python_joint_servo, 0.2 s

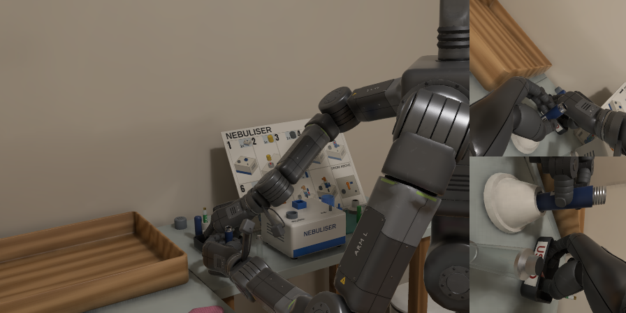R joints 75 34 -113 96 11 -58 49, 545 -171 26, 41 -49 -77, 76 65 -1, 24, tips 15 28 124, 24 68 126, 7 66 125, -10 40 66, -21 39 58. L joints 20 20 -50 86 57 1 57, 482 -60 76, 16 -98 -10, -99 -16 0, 13, tips 14 -32 124, 24 -60 126, 6 -60 125, -10 -43 56, -22 -42 51. Torso joints 340. Base. Camera -38 1088 600, 38 -89 -25, -92 -38 -5
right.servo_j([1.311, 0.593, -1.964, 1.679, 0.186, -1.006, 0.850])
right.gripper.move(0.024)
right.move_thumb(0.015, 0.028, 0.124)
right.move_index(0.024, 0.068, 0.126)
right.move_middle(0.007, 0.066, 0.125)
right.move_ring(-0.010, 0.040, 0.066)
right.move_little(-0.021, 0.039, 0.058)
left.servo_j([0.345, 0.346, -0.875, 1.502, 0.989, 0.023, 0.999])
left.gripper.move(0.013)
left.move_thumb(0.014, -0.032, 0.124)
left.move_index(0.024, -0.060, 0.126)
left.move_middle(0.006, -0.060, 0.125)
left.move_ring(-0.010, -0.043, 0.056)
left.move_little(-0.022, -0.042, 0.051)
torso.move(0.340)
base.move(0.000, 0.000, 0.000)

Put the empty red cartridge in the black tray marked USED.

right.servo_j([1.348, 0.597, -1.914, 1.700, 0.311, -1.065, 0.862])
right.gripper.move(0.023)
right.move_index(0.023, 0.066, 0.126)
right.move_middle(0.006, 0.066, 0.125)
right.move_ring(-0.010, 0.040, 0.065)
left.servo_j([0.345, 0.347, -0.879, 1.497, 0.988, 0.024, 0.998])
left.gripper.move(0.000)
left.move_thumb(0.013, -0.054, 0.116)
left.move_index(0.021, -0.048, 0.122)
left.move_middle(0.005, -0.050, 0.121)
left.move_ring(-0.011, -0.043, 0.056)
left.move_little(-0.021, -0.041, 0.051)
